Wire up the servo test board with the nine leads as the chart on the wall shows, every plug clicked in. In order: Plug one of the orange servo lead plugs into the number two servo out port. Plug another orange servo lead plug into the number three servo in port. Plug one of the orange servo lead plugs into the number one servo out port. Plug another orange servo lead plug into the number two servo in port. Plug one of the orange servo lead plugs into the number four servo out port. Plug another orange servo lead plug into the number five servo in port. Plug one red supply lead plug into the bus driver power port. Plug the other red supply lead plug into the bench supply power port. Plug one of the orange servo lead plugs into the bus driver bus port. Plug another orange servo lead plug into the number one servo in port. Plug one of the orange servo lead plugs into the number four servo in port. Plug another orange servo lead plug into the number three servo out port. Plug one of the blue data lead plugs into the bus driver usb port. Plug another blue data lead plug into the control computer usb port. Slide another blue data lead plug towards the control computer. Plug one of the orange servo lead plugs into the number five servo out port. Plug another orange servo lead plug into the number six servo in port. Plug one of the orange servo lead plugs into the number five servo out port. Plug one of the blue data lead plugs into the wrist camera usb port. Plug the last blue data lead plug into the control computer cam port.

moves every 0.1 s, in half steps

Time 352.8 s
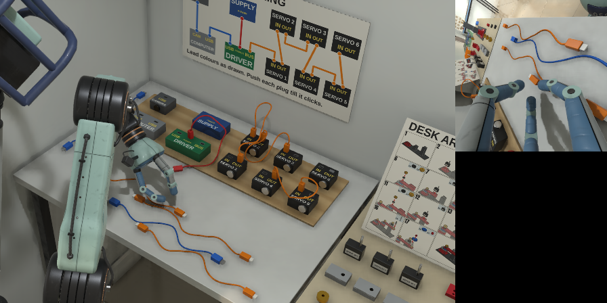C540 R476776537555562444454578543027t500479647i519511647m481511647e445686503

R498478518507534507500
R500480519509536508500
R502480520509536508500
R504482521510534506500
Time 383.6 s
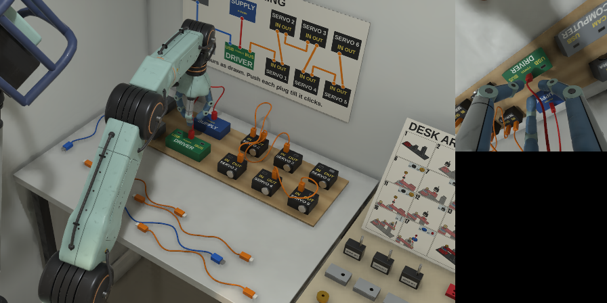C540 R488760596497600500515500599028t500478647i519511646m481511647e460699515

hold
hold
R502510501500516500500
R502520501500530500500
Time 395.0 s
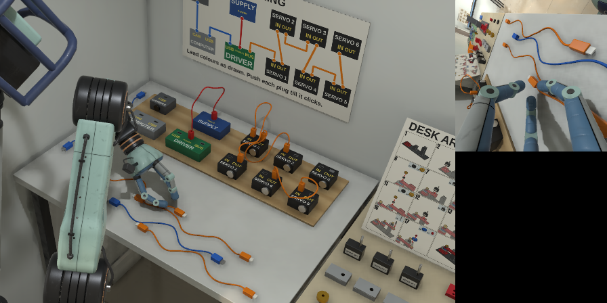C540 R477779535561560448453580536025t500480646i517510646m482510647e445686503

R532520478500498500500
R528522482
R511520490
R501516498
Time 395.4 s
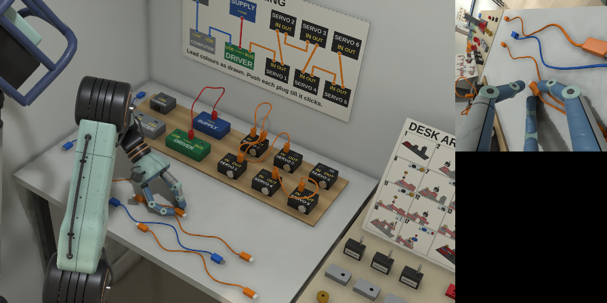C540 R482783532562560449452580536025t500480646i517510646m482510647e446686502

R500508500
hold
R503504499i501502501
Ri501503501m499504500
Ri501503502
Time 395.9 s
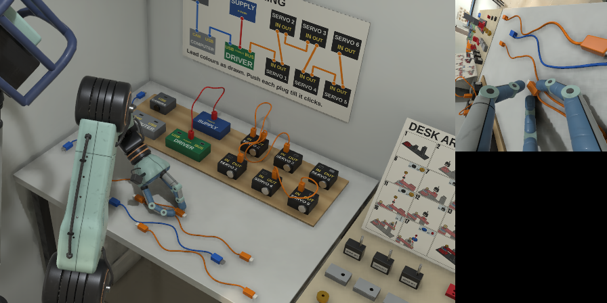C540 R482784532562560449452580536023t500480647i518508646m483507646e446686503

Rt500505500i497501501m504501501
R500504500m503501501
Rt500505500i496500501m503500501
R501506498t500505500i496500501m504500501
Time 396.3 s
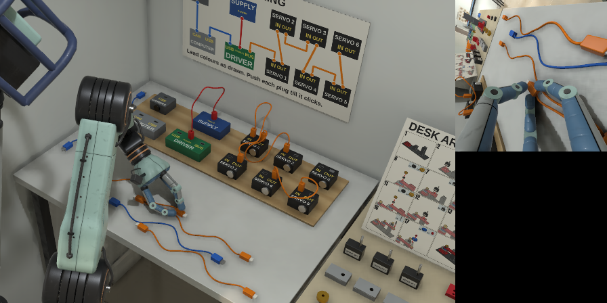C540 R481785532562560449452580536015t500485647i515506646m486506646e446686503

R501506498t500505500i495500500m504500500
R502508501t500505500i499503500m500503500
R502510501t500505500i500504500m500504500
R503510499t500505500
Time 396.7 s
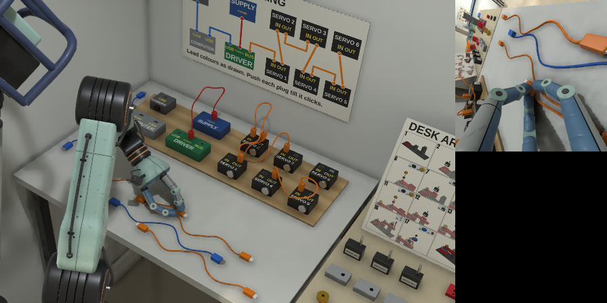C540 R481785532562559448453580536009t500490647i514503645m487503645e446687504

R501512498t500505497i492501498m507501498
R501514498t500511493i484496493m515496493
R503516499t500507496i489500497m510500497
Ri491501498m508501498
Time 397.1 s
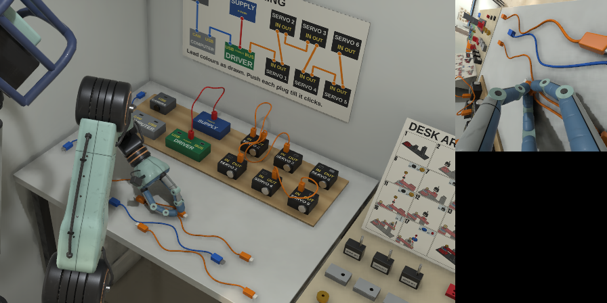C540 R481786532562559449453581536008t500489647i513500645m488500645e446687504

R503514499i490501497m509502497
Rt500510495i489501496m510501496
Rt500511495i488500496m511501496
Rt500512494i487500495m512500495
Ri486499494m513500494
Rt500497499i485499494m514499494
Rt500488500
Rt500489498
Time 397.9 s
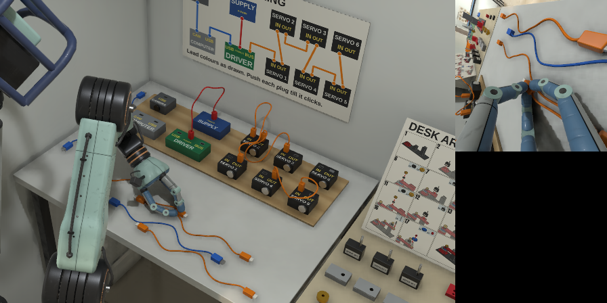C540 R481787532562559449453580536013t500482646i513497644m488497644e446687505

Rt500488499i485502494m513502495
Rt500498500i486503495m513505496
Rt500505501
hold
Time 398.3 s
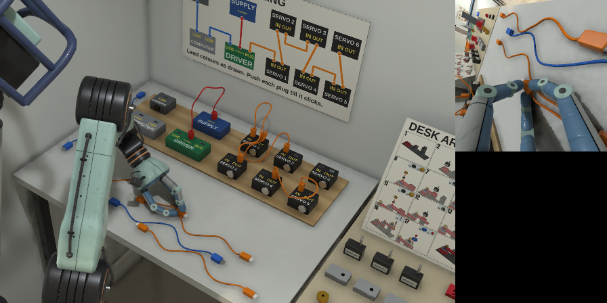C540 R481787532562560449452580536015t500479646i513497644m488496644e446687505

hold
hold
hold
Rt500505500i499510503m500511503
hold
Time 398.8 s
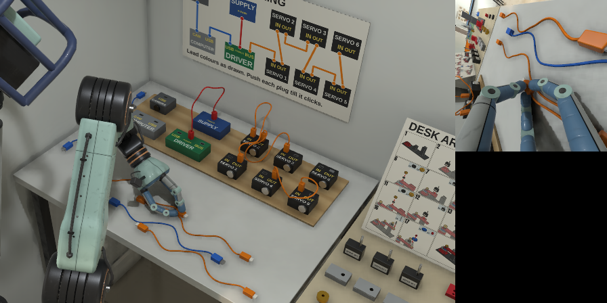C540 R481787532562560449452580536013t500482647i513497644m488496644e446687504

Rt500504498i493506500m506507500
Rt500515492i479498490m521498490
Rt500524485i468491479m532492479
Rt500526484i465489474m535490474
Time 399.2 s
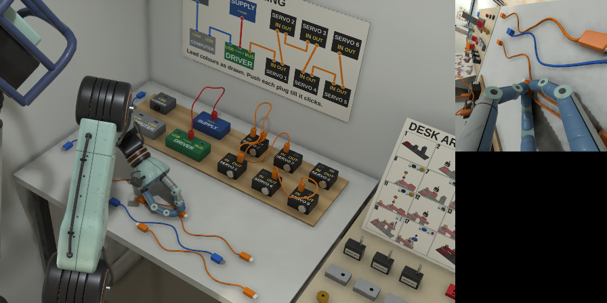C540 R481787532562560449453580536009t500487645i512498644m488497644e446687505

hold
Rt500523485i466490474
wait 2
Rt500491500
Rt500487499
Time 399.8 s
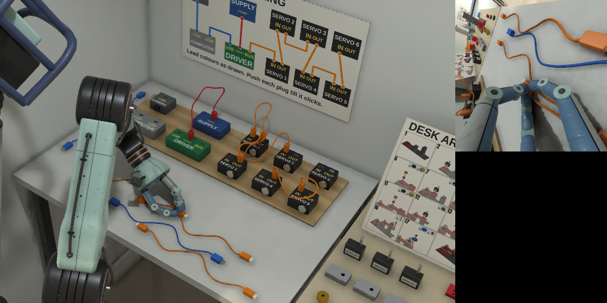C540 R481787532562559449453580536010t500486644i512497644m489496644e446687505

hold
R501502498t500491499i466495476m533496477
Rt500499500i466497477m533499478
Rt500505501
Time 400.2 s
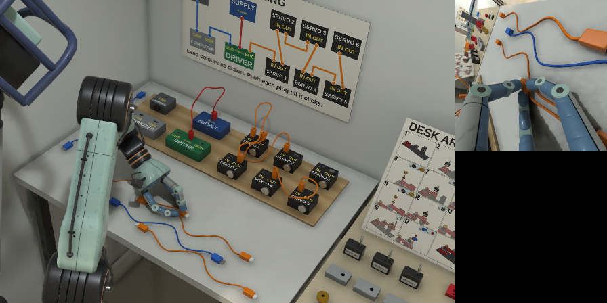C540 R482788532562560449452580536021t500474643i512492643m489491642e446687505

hold
hold
hold
Rt500508499
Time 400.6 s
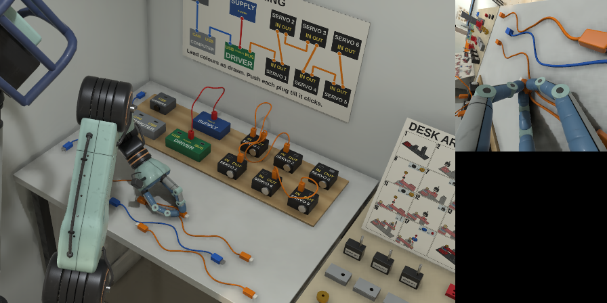C540 R482788532562560449452580536018t500478645i512492643m489491642e446687505

Rt500513498
Rt500516496
R500500500t500517494
R500492500t500517491i466495476m533496476
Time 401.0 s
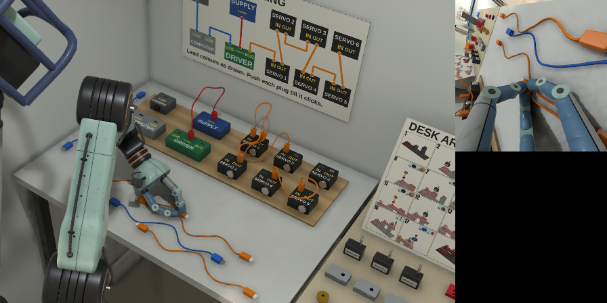C540 R482787532562559449452580536013t500483646i512494644m489493644e446687505

R499482502t500516490
R499474502
R500468500
R500464500
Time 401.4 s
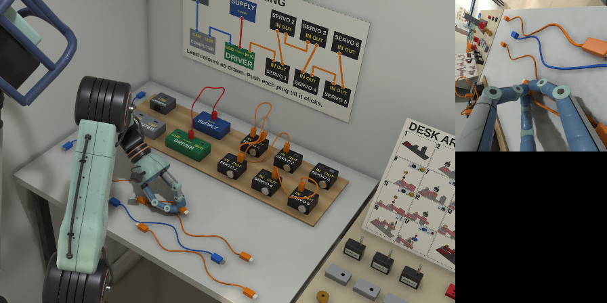C540 R482782532562560449452580536008t500489642i511497645m488495644e446685501

R500466500
R500478500
hold
hold
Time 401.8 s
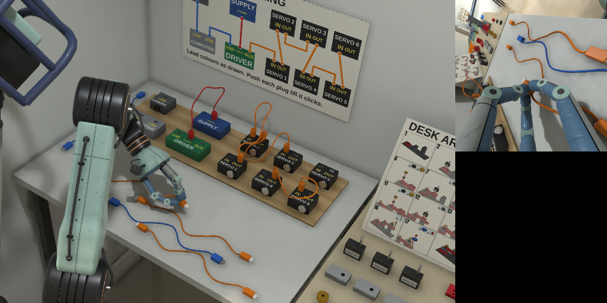C540 R482777532562560449452580536008t500489642i511497645m488495644e446684499

hold
R502478504509512508500
R505458508516522517500
R507452511518524520500
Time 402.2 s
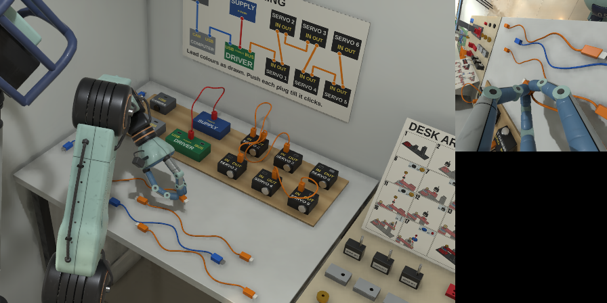C540 R482772533551568448450573547008t500489642i511497645m488495644e447682495

R507454516518524520500
R508454521519526519500
R509458527520526517500
R512462531521526515500
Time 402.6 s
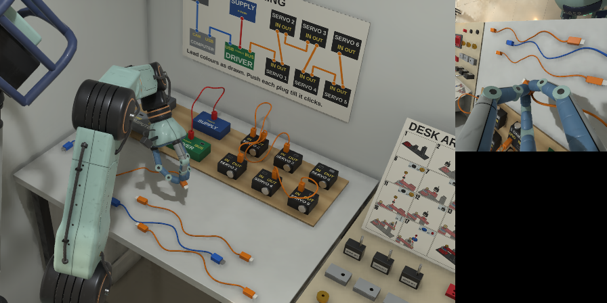C540 R483762538531582451452558566008t500489642i511497645m488495644e449680490

R513466532521526515500
R512468533522524514500
R512472538523524512500
R512474538524526510500
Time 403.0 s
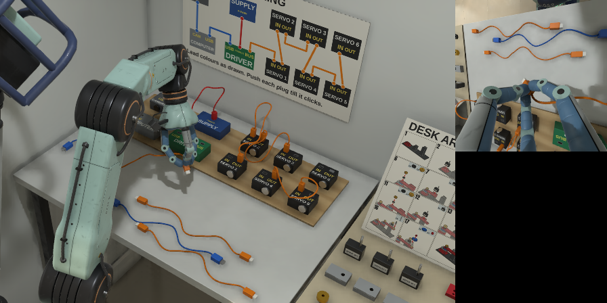C540 R485756546514591462461541583008t500489642i511497645m488495644e451680489

R512476538524526510500
R513478541527524509500
R514482542527524509500
R513484541526526507500
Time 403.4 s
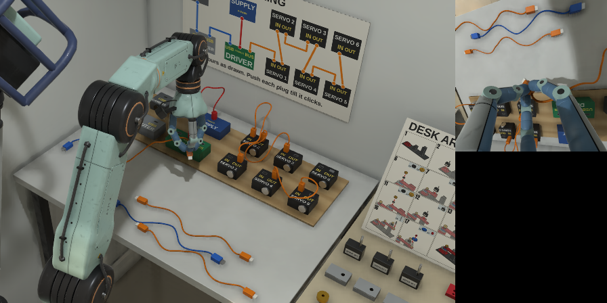C540 R488752555502598479476521595008t500489642i511497645m488495644e453681490

R512486542527526505500
R512488542527524505500
R512492542526524504500
R512496545527526502500
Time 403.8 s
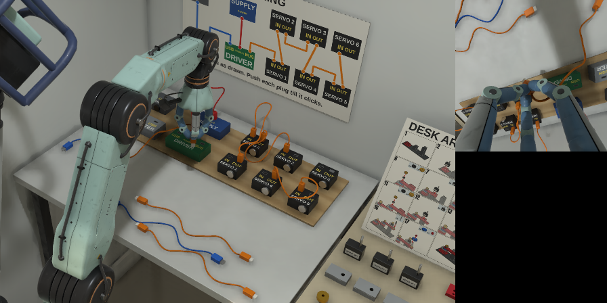C540 R490749565497600498495501600008t500489642i511497645m488495644e454681489

R511500544528526501500
R512502542527524498500
R512504542528524496500
R511510544528524496500
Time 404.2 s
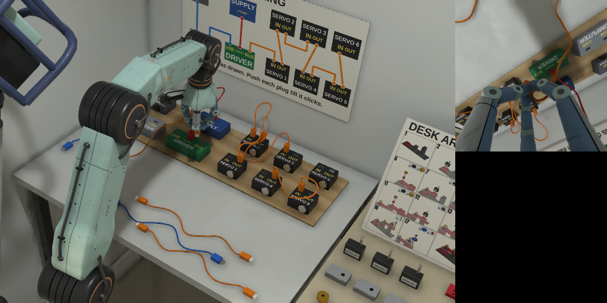C540 R493750575500598519513481597008t500489642i511497645m488495644e453680488

R509516543528526496500
R508522540527526493500
R508526537527526491500
R506532532527524491500
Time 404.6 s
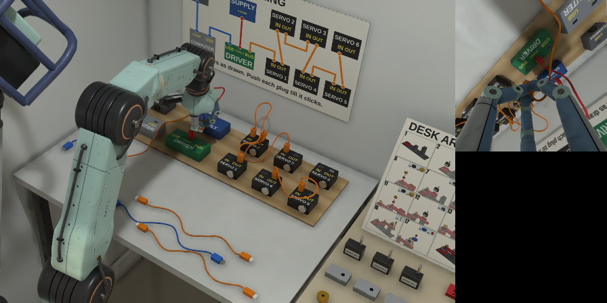C540 R495755585510592537530462587008t500489642i511497645m488495644e452679486

R504538524525524490500
R503544518524524487500
R499546513523524489500
R498542508516514493500
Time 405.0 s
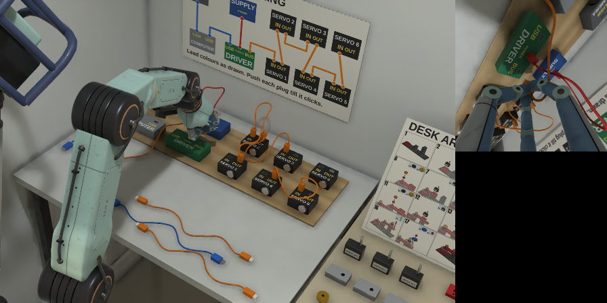C540 R496764589525584549540445574008t500489642i511497645m488495644e451678484

R498532503
R500518500
hold
hold
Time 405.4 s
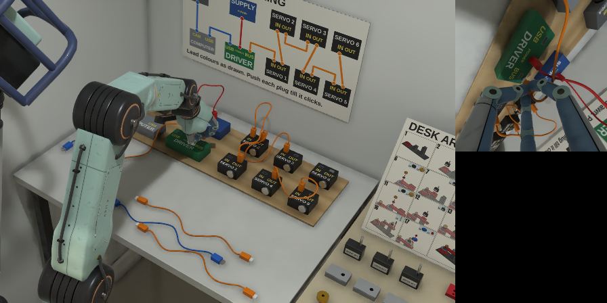C540 R496767589525583550540444573008t500489642i511497645m488495644e451679485

hold
hold
hold
R496508500500504493500
R491514499499508486500
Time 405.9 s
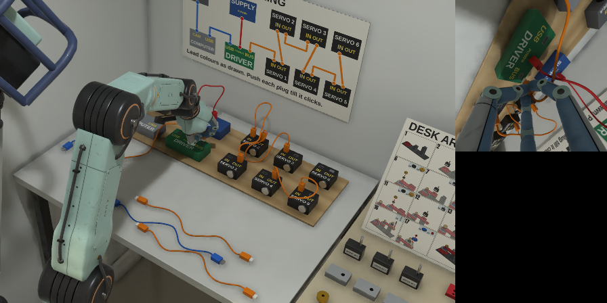C540 R496767589528583549540444572008t500489642i511497645m488495644e451679485

R491512499
R497508501500502496500
R500508500
R500510500
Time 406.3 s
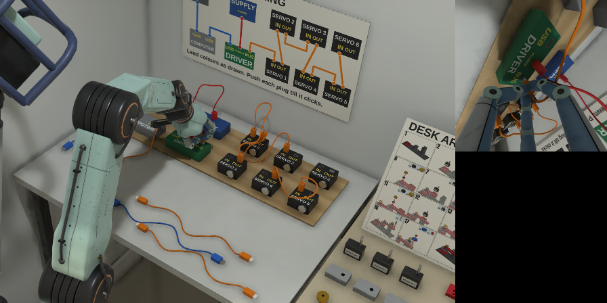C540 R495770589533581549539442571008t500489642i511497645m488495644e450679486

R500510500
R500510500
R500510500
hold
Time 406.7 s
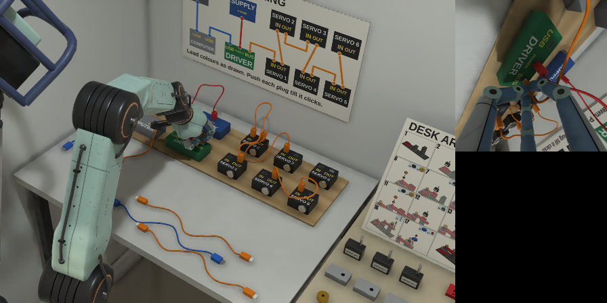C540 R495770589533581549539441571007t500489642i511498645m488496644e451679486

R502508501
hold
hold
R502512501
